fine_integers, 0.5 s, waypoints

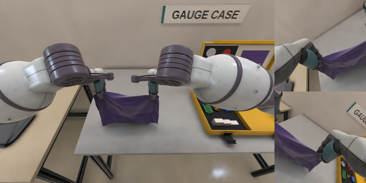R 581 -72 210, 2 -1 -100, 100 1 2, 0, tips 22 44 154, 30 62 155, 10 59 153. L 579 161 215, 2 1 -100, -100 -8 -2, 0, tips 22 -47 154, 30 -66 156, 10 -62 155. Base. Head 0 45. Camera 210 0 593, 71 0 -70, 0 -100 0
58123,-7183,21048,21894,22220,55,0,2228,4354,15356,2989,6167,15463,1000,5853,15342,57861,16129,21493,-22942,21182,-67,0,2245,-4733,15420,2952,-6554,15550,955,-6156,15505,0,0,0,-3,7791

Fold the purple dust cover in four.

66322,-6055,15825,21856,22185,181,0,2597,8171,13659,2826,3554,14178,682,4867,14780,66108,17323,16319,-23123,21817,641,0,2659,-8811,13428,2863,-3834,14233,694,-4845,14762,7,-25,-1,8,7711
